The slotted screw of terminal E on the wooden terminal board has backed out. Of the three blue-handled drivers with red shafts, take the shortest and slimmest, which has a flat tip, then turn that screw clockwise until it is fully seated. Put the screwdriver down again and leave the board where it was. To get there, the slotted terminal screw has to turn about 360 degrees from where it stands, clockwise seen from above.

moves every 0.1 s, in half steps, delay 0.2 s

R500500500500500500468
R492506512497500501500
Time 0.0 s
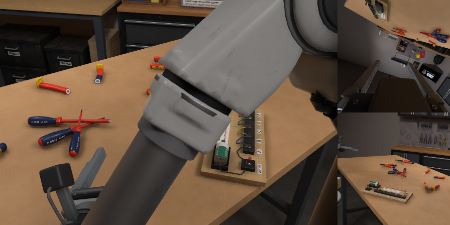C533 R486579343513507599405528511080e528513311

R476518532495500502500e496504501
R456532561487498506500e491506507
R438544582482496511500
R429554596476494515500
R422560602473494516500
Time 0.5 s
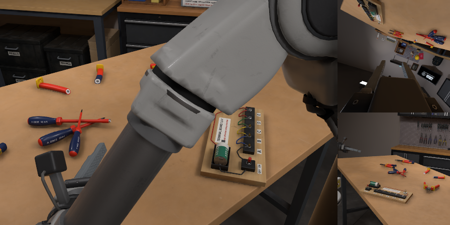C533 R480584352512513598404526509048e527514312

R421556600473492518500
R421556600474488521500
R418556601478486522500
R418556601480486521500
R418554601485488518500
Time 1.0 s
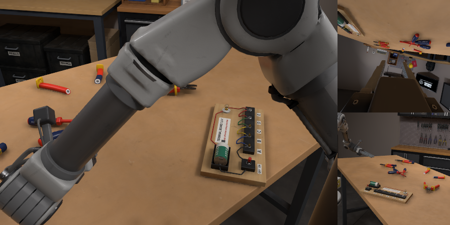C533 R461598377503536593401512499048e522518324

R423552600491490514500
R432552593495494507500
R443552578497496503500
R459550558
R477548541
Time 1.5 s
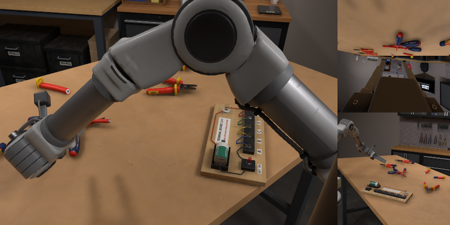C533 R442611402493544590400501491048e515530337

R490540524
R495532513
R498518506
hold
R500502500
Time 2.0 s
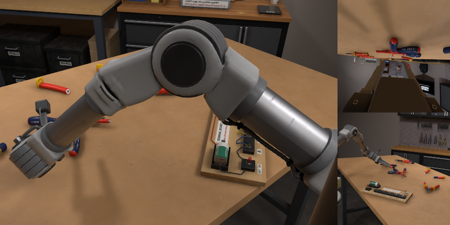C533 R437621410492544589400500491048e509540342

hold
hold
hold
R502512507
R502528513
R503546522
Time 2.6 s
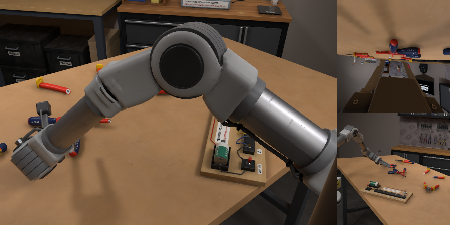C533 R437622410491544589400500490048e509541343

R504554525500498500500
R503552522
R501544515
R499532508
R500520506
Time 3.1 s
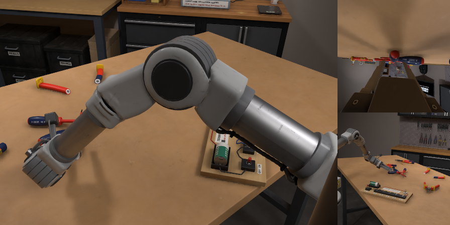C533 R438633415491544589401500490048e506547345

hold
hold
hold
R500500500500500500460
R500500500500500500460
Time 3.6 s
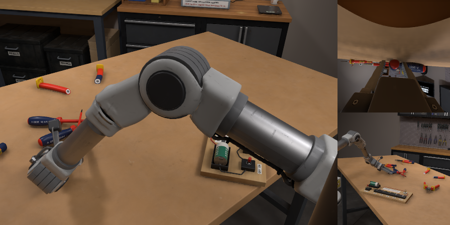C533 R438637416491544589401500489048e505551346

R500500500500500500460
R498500499500500500472
hold
hold
hold
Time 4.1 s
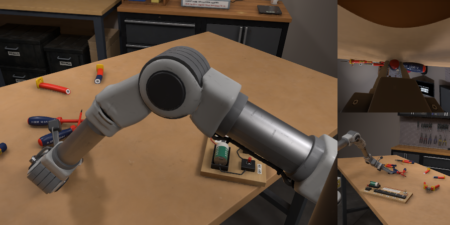C533 R438637416491544589401500490027e504551346

hold
R500494500
R500486500
R502466501
R502450501
R508432503
R515424505
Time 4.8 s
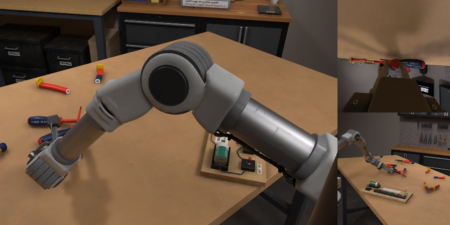C533 R438633416490544589401500489027e505549346

R530424510
R542432514
R542450514
R530466512
R515484505
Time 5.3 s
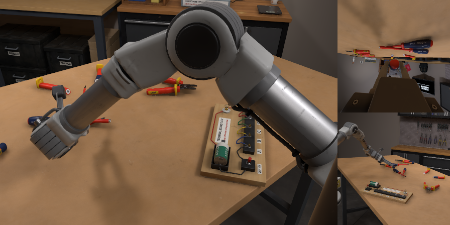C533 R444615418490544589401500489027e514535345

hold
hold
hold
R521490507499506508500
R547476516495514520500
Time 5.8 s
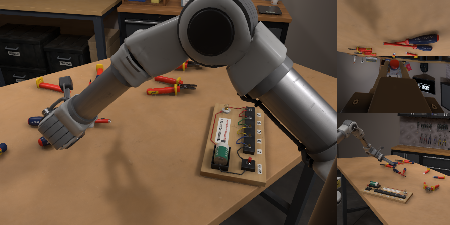C533 R447612419491544589401500489027e517531345

R576460526488524534500
R593450530484534545500
R599450532484540554500
R597452532484544558500
R593454530483548560500
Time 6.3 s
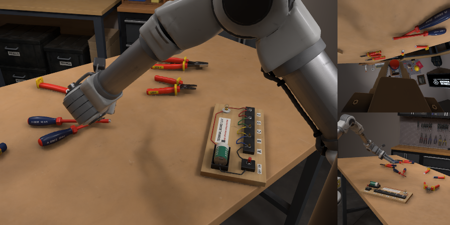C533 R463604425495549587404474509027e527521346

R589456529483548560500
R586460528485548561500
R584464527485548561500
R582468526485546561500
R582470526483546560500
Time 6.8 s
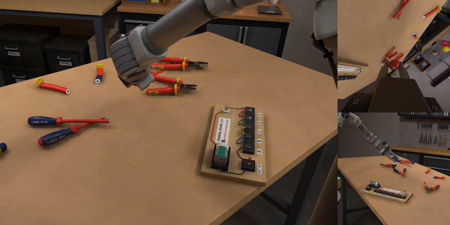C533 R486593432500560580442435549027e545509344

R582472526484544558500
R582476526482542557500
R582480526483540555500
R582480526481538555500
R586482528479538554500
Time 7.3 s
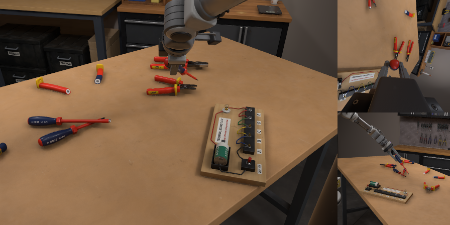C533 R507586439495570571503429570027e561502339

R586484528476536551500
R588486528475534547500
R591488530474532546500
R593490530472530543500
R599492532471530541500
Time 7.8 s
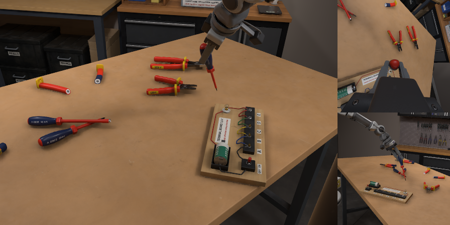C533 R529582446483578560553457573027e573500337

R603494533471526534500
R608498535472524531500
R610508536480518521500
R603520533487512512500
R566532523
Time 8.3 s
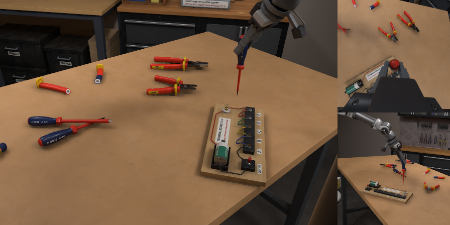C533 R555581455470584545578495563027e584502344

R528538510
R504532501
R500522500
R500512500
R498506499
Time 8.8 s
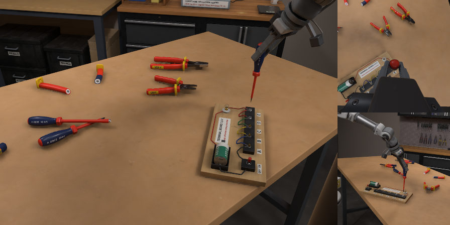C533 R567588459468584543580499560027e591505351

hold
hold
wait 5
R501506498
R501512496
R501514496498498499500
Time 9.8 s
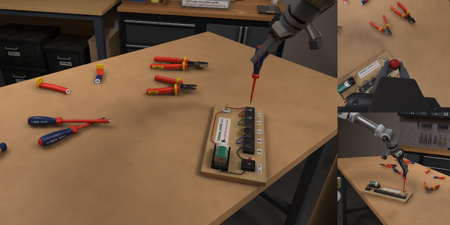C533 R567590459468585543580499560027e591506351

R501512498
R501510498
R501508498
R501506498
R500506500
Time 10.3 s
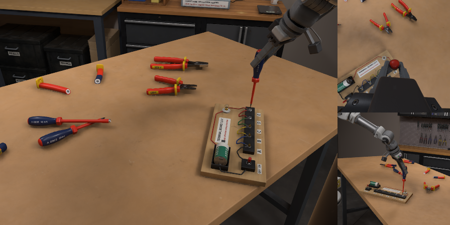C533 R567593458468585542579500561027e591506352

R502504501
R504500501
hold
R504500501
R506500502
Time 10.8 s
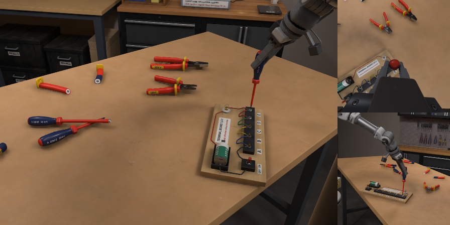C533 R567594458468585542579500561027e592506352

hold
R500500500
R496500499
R494500498
R494500498
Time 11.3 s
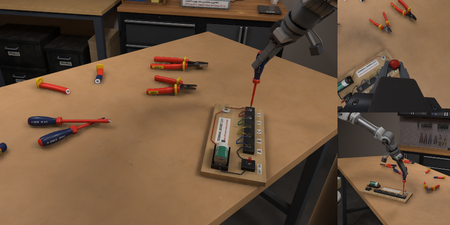C533 R568594458468585542579500561027e592507353

R492500497
R494500498
R500502500
R504504501
R506502502501500503500
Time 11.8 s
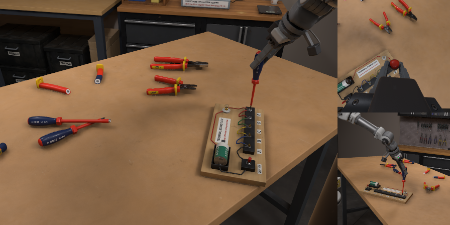C533 R567594458469585542579499561027e591506352

R504502501
R502502501500500500500
hold
hold
R500502500500508500500
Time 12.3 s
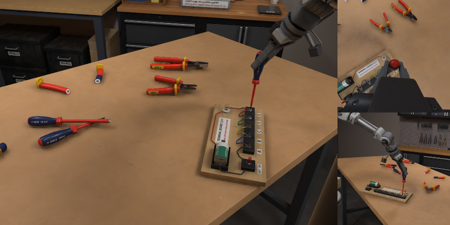C533 R567594458467585542579500561027e592507353

R502502501500520500500
R502502501500534500500
R502502501498544499500
R502504501499556497500
R502504501498566499500
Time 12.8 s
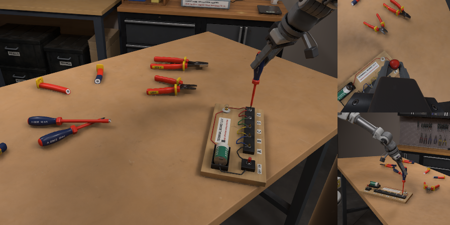C533 R568594458474584547588500547027e589505351

R502504501498572499500
R502504501499572502500
R503502499499572502500
R503502499499574502500
R503502499499574502500
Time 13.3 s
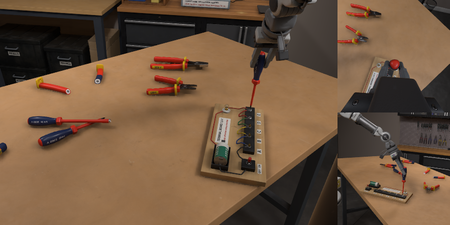C533 R569594458505585553600500490027e574504348

R503502499500574500500
R503502499502572501500
R503502499502572501500
R503502499502572501500
R501502498500572500500
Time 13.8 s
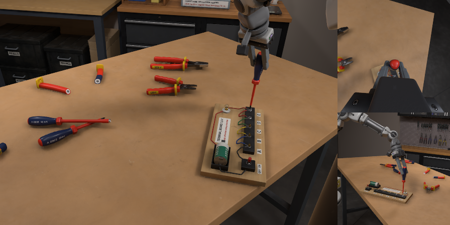C533 R570594458536585539574500433027e557509352

R501502498499572502500
R501502498501572503500
R501502498502562501500
R499502497502548501500
R498502499502534501500
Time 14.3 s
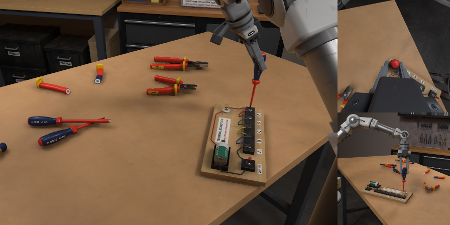C533 R570594457552585510521499402027e546522365

R500502500502522501500
R500498500502506501500
R501494503502492501500
R501488503502488501500
R499484502500488500500
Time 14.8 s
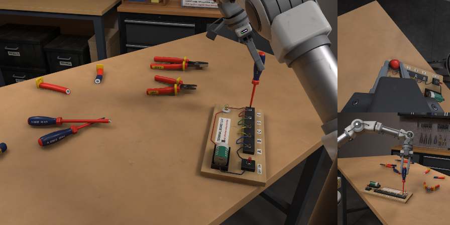C533 R570594456553585500500500400027e544529372

R499486502500480500500
R499490502500470500500
R499492502500456500500
R499494502500442500500
R499496504500426500500
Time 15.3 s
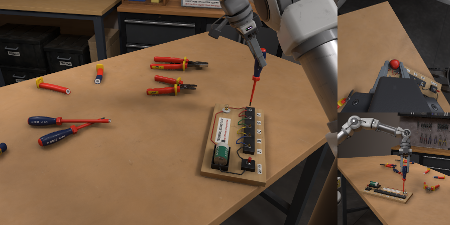C533 R570591457552585510519500402027e545524368

R499496504500412500500
R499496504500406500500
R497496503500406500500
R494498504500408500500
R495500502499410502500
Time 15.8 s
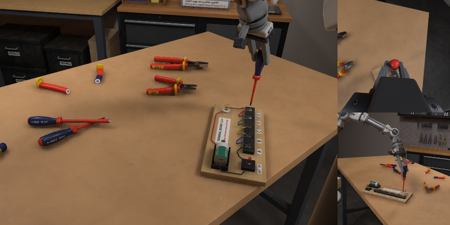C533 R570590458533585542579500439027e556509353

R496498501499416502500
R496498501500420500500
R496498501500422500500
R496500501500420500500
R496500501500418500500
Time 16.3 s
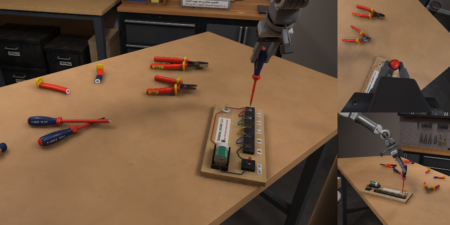C533 R568590458495585552600500509027e575503346

R494502500500412500500
R494500498502406501500
R495502496501404503500
R496502494499406502500
R496504494500412500500
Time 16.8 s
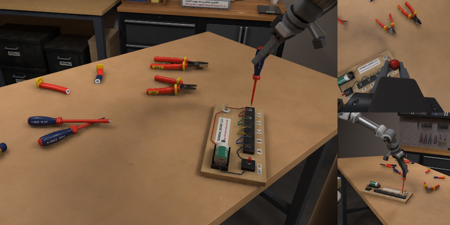C533 R567590458461585535566500575027e591507354

R499504496500426500500
R499502496500442500500
R499502497500456500500
R499502497500468500500
R499502497500478500500
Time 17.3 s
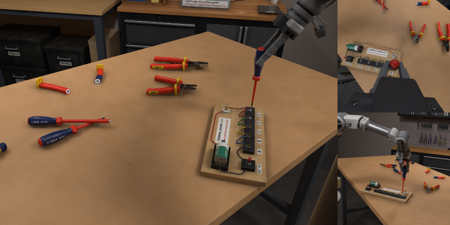C533 R566591457447585503507500600027e602520370

hold
hold
R500498500500500500500
hold
hold
R500500500
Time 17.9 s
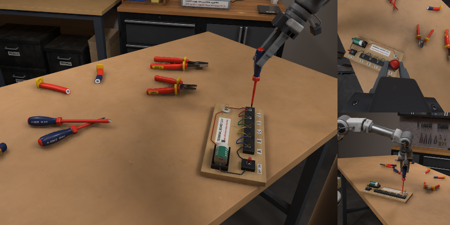C533 R566591456447585496493500600027e602525374

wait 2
R501506498502494501500
R501510498503490503500
R503510499503488503500
R503506499
R501504498502496501500
R500504500
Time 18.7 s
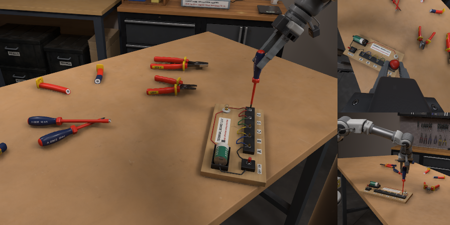C533 R566593456446584494487498599027e603526375

hold
R501502504
hold
R501500504
R501500504
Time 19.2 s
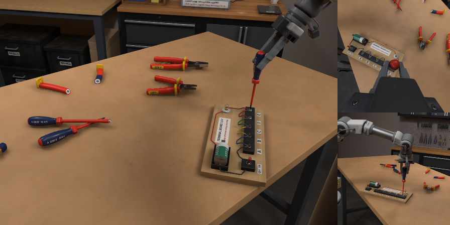C533 R567593457446584494486498599027e603526376

hold
hold
R501502498
R499502496
R500502494
